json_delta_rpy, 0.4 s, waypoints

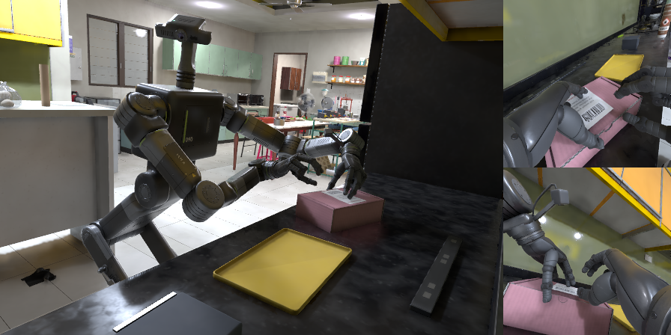R 506 90 115, 93 -5 -37, 34 -31 89, 31, tips 15 24 125, 24 70 125, 7 70 125, -10 40 66, -21 39 59. L 578 110 79, -20 -47 -86, -70 68 -21, 96, tips 15 10 123, 24 -106 124, 5 -104 126, -10 -40 66, -21 -39 60. Base. Camera 842 -918 371, -48 85 -23, 86 51 8

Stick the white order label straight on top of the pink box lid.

{"right": {"position": {"x": -33.9, "y": -84.6, "z": 36.9}, "rotation": {"roll": -0.1, "pitch": 0.3, "yaw": -0.3}, "grip": 0.73, "thumb": {"thumb_x": 0.0, "thumb_y": -19.6, "thumb_z": 0.0}, "index": {"index_x": 0.0, "index_y": 19.5, "index_z": 0.1}, "middle": {"middle_x": 0.0, "middle_y": 19.7, "middle_z": 0.0}, "ring": {"ring_x": 0.0, "ring_y": 0.1, "ring_z": 0.2}, "little": {"little_x": 0.1, "little_y": 0.5, "little_z": -0.9}}, "left": {"position": {"x": -24.4, "y": 12.5, "z": 0.0}, "rotation": {"roll": 1.1, "pitch": 0.4, "yaw": 0.4}, "thumb": {"thumb_x": 0.3, "thumb_y": 0.9, "thumb_z": 0.1}, "index": {"index_x": -0.1, "index_y": 0.0, "index_z": 0.2}, "middle": {"middle_x": 0.9, "middle_y": -0.3, "middle_z": -0.8}, "ring": {"ring_x": -0.1, "ring_y": 0.1, "ring_z": -0.8}, "little": {"little_x": -0.4, "little_y": 0.1, "little_z": -0.5}}, "base": {"forward": 0.0, "left": 0.5, "turn_left": 0.0}}
